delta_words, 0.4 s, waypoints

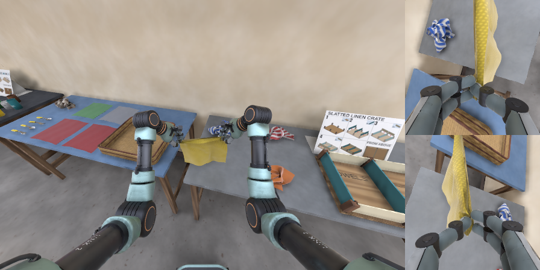R 106 460 503, -38 81 44, 0 -48 88, 0, tips 0 -10 146, 12 6 147, -12 6 147. L -116 482 502, 38 82 43, 1 46 -89, 0, tips 0 5 142, 12 -4 144, -12 -5 144. Base. Head 0 42. Camera 741, 0 67 74, 100 0 0

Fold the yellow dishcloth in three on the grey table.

R right 2 up 3 away 1 tipaway 0t500523488i500483491m500482491 L left 2 up 3 tipaway 0t500479487i500517491m500517491 B500500500
